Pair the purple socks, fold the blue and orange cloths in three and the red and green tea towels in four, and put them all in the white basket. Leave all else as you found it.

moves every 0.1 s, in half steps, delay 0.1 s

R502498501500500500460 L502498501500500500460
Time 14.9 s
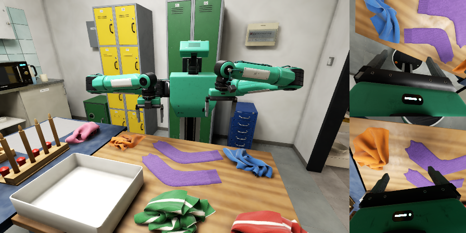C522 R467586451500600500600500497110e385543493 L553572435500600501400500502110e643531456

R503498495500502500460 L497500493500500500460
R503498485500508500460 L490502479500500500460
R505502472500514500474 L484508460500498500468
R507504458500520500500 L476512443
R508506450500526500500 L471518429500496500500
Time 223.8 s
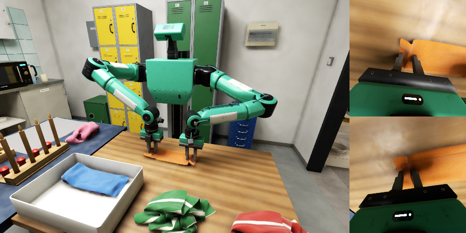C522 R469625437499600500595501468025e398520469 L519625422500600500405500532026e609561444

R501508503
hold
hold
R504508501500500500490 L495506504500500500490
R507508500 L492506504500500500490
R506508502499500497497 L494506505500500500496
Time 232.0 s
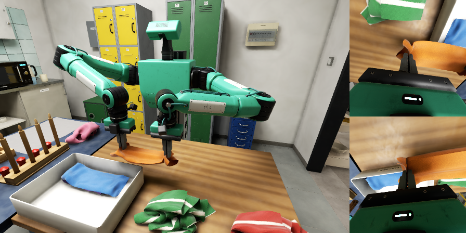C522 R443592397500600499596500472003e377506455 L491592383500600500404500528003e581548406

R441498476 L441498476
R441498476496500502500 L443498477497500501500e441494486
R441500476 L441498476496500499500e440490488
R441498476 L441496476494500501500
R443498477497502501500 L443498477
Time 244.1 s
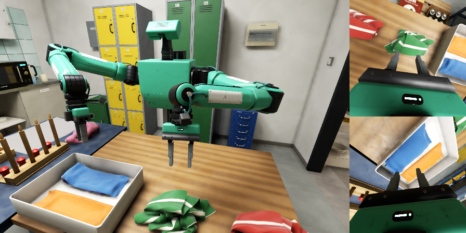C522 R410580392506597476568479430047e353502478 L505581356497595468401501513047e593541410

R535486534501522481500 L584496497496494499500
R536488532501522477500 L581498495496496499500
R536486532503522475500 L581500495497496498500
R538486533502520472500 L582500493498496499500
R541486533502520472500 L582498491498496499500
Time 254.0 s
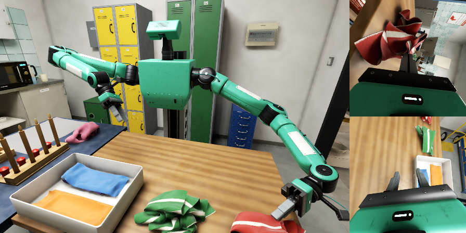C522 R443570418552576462487463408047e343505493 L572614336414534462469406486003e625574447

L519462508496502495500
L522452510497502493500
L525444513497502493500
L524436514496502492500
L520434516496502492500
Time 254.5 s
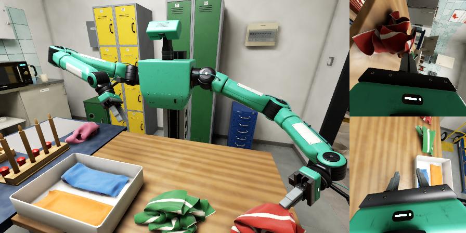C522 R443570418552576462487463408047e343505493 L578603338415538463464407489003e629568450

L515432520496504492500
L509432523492510490500
L502432526486514488500
L498432528485516487500e513464509
L498434530485516487500
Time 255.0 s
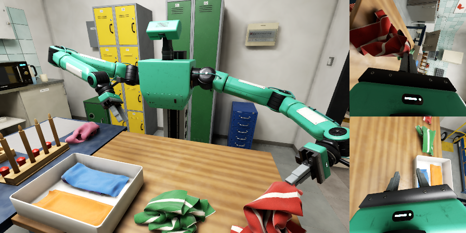C522 R443570418552576462487463408047e343505493 L580586343416543466455411499003e635558454

L500434532485516487500
L501436534486514488500
L499436536485514490500
L499436536485516490500
L501438537486516488500
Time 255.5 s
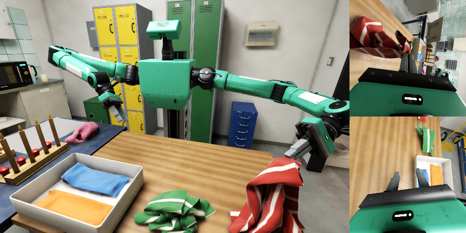C522 R443570418552576462487463408047e343505493 L581569351417548471446418518003e639548459

L501436537485516487500
L500438539485516487500
L500438539486516488500
L500438539486516488500
L500438539485516487500
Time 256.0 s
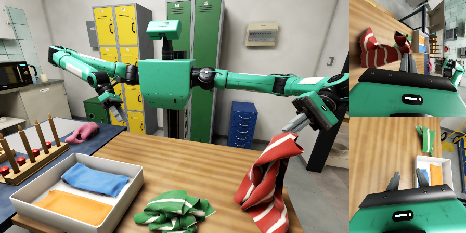C522 R443570418552576462487463408047e343505493 L581553360419554476441428536003e642540463

L498440538484516489500
L496438538484518491500
L491440538483522493500
L487440537483522493500
L479442537483522493500
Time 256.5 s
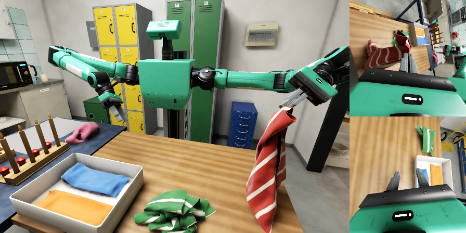C522 R443570418552576462487463408047e343505493 L580536370421558482443442558003e642537465

L476442539483522496500
L471444538483522496500
L468444539485520494500
L467446538485520494500
L465448537483522493500e483514461
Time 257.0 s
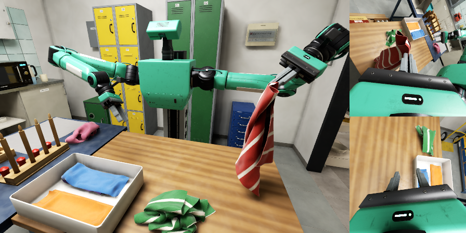C522 R443570418552576462487463408047e343505493 L573523378421560487452453574003e641539461

L462448537482522495500e480510459
L461448539483522496500e476512454
L459452538485522494500
L459454538483522493500
L458456537483522496500
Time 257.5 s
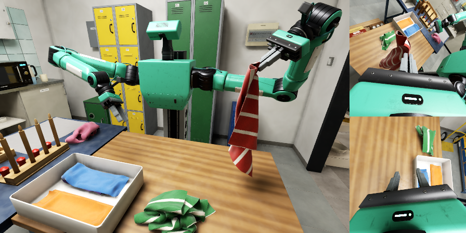C522 R443570418552576462487463408047e343505493 L563509388423564494468470590003e633542447

L456460535482522498500
L453460536483522500500
L449462535483522500500
L445464535484522501500
L443466534486522500500
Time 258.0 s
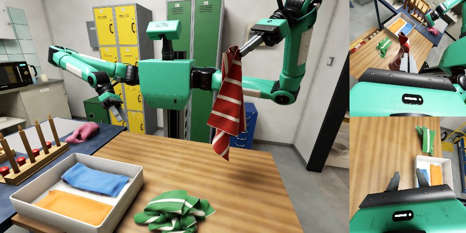C522 R443570418552576462487463408047e343505493 L551500396423564499485484598003e627542438

L443468534486522500500
L441470532484520501500
L447476527487518501500
L457480524490514500500
L466486518492510502500
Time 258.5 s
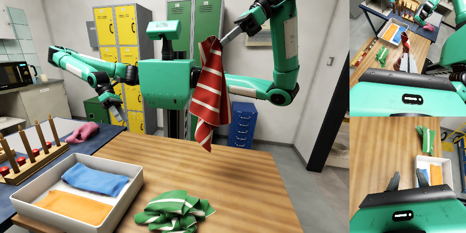C522 R443570418552576462487463408047e343505493 L537493403424564505503496600003e616539426

L477490513494508501500
L489494509
L497496505497502501500
hold
hold
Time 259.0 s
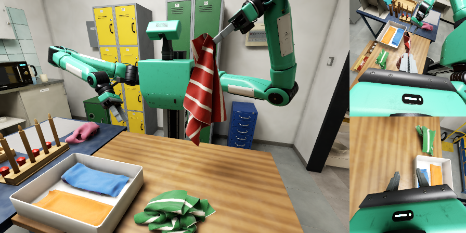C522 R443570418552576462487463408047e343505494 L533491405424564506508501600003e612538423

hold
hold
hold
hold
hold
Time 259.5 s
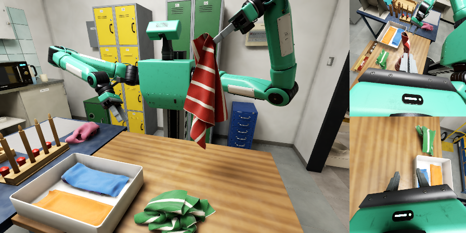C522 R443570418552576462487463408047e343505494 L533491405424564506508500600003e612538423

hold
hold
hold
hold
hold
